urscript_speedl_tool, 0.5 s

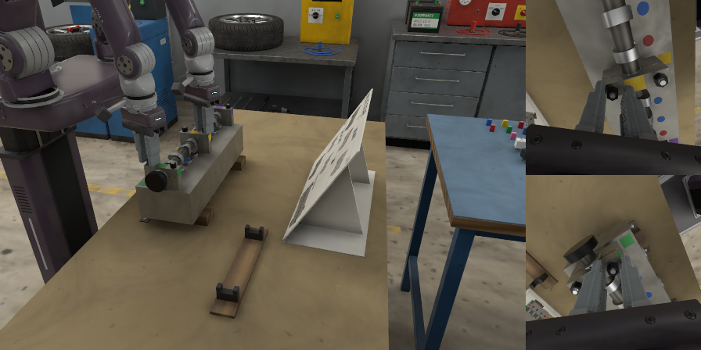R -263 434 850, 0 100 0, -81 -1 59, 22. L -158 435 1031, 0 100 1, -75 0 67, 22. Base. Camera 627, 0 49 87, 100 0 0

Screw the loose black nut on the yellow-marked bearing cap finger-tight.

speedl(in_tool([-0.001, 0.001, 0.000, 0.00, 0.00, -2.12]), a=5) # right
rq_move(195) # right
speedl(in_tool([0.001, 0.001, -0.001, 0.01, 0.01, -2.12]), a=5) # left
rq_move(195) # left
set_base([0.000, 0.000, 0.000])
